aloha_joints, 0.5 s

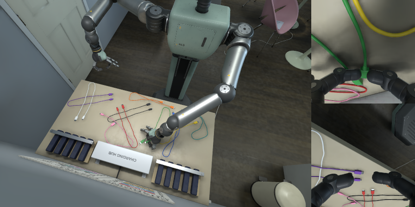R joints 82 120 -91 117 -70 9 -42, 264 -561 136, 19 16 -97, -64 77 0, 25, tips 0 -22 129, 23 102 129, 0 20 131, -23 99 132. L joints 80 0 -110 54 -42 7 3, 652 -111 7, 19 -39 -90, 83 55 -7, 7, tips 0 14 129, 23 -96 134, 0 -10 130, -23 -86 141. Torso joints 771. Base. Camera 858 -48 966, -46 -8 -89, -26 96 5
[1.390, -0.004, -1.923, 0.936, -0.729, 0.114, 0.051, 0.05, 0.000, 0.014, 0.129, 0.023, -0.096, 0.134, 0.000, -0.010, 0.130, -0.023, -0.086, 0.141, 1.434, 2.086, -1.595, 2.047, -1.222, 0.159, -0.725, 0.20, 0.000, -0.022, 0.129, 0.023, 0.102, 0.129, 0.000, 0.020, 0.131, -0.023, 0.099, 0.132, 0.771, 0.000, 0.000, 0.000]

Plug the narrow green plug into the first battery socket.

[1.394, -0.003, -1.922, 0.943, -0.731, 0.106, 0.053, 0.00, 0.000, -0.004, 0.116, 0.023, -0.088, 0.141, 0.000, 0.017, 0.109, -0.023, -0.078, 0.145, 1.434, 2.086, -1.595, 2.046, -1.223, 0.159, -0.725, 0.19, 0.000, -0.022, 0.129, 0.023, 0.103, 0.129, 0.000, 0.020, 0.131, -0.023, 0.103, 0.129, 0.771, 0.000, 0.000, 0.000]
